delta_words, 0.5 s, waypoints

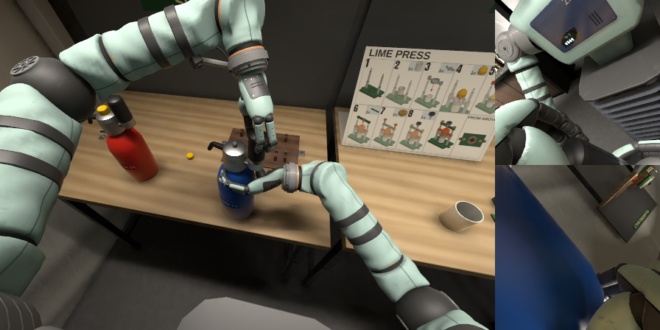R -44 384 297, -75 -1 66, -66 0 -75, 57, tips 12 3 105, 15 79 105, 2 66 105. L 6 276 277, -1 100 -4, -43 3 90, 26, tips 13 -21 104, 18 -59 105, 3 -60 105. Base. Head 12 43. Camera 558, -2 78 62, 100 3 0

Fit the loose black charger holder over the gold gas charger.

R right 2 down 6 away 2 tipaway 0 close 15t510528497i501478500m501493499 L right 3 down 2 away 5 tipnear 3 cw 63 tipright 3 close 15t501477492i499515495m501510496 B500500500 E499500
